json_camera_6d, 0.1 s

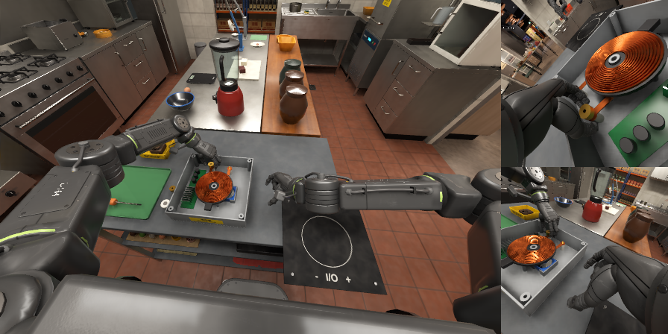R 60 81 536, -43 57 69, -6 -79 61, 40, tips 12 3 105, 13 75 105, 5 36 62, -8 34 55, -17 33 50. L -174 -11 726, 0 62 78, -98 -17 14, 36, tips 13 -15 104, 20 -64 106, 5 -64 105, -8 -34 52, -18 -33 48. Base. Head 6 52. Camera 623, 0 -62 -78
{"right": {"position": [0.060, 0.081, 0.536], "rotation": [-0.899, -0.227, -0.375, -0.058, -0.787, 0.615], "gripper": 0.040, "thumb": [0.012, 0.003, 0.105], "index": [0.013, 0.075, 0.105], "middle": [0.005, 0.036, 0.062], "ring": [-0.008, 0.034, 0.055], "little": [-0.017, 0.033, 0.050]}, "left": {"position": [-0.174, -0.011, 0.726], "rotation": [-0.218, 0.763, -0.608, -0.976, -0.169, 0.138], "gripper": 0.036, "thumb": [0.013, -0.015, 0.104], "index": [0.020, -0.064, 0.106], "middle": [0.005, -0.064, 0.105], "ring": [-0.008, -0.034, 0.052], "little": [-0.018, -0.033, 0.048]}, "base": [0.000, 0.000, 0.000], "head": [0.100, 0.899]}

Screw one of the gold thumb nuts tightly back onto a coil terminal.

{"right": {"position": [0.059, 0.081, 0.536], "rotation": [-0.899, -0.227, -0.375, -0.058, -0.786, 0.615], "gripper": 0.040, "thumb": [0.012, 0.004, 0.104], "index": [0.013, 0.075, 0.105], "middle": [0.006, 0.036, 0.062], "ring": [-0.008, 0.034, 0.055], "little": [-0.017, 0.033, 0.050]}, "left": {"position": [-0.174, -0.019, 0.716], "rotation": [0.025, 0.787, -0.617, -1.000, 0.021, -0.013], "gripper": 0.036, "thumb": [0.013, -0.015, 0.104], "index": [0.020, -0.064, 0.106], "middle": [0.005, -0.064, 0.105], "ring": [-0.008, -0.033, 0.054], "little": [-0.017, -0.034, 0.049]}, "base": [0.000, 0.000, 0.000], "head": [0.100, 0.899]}
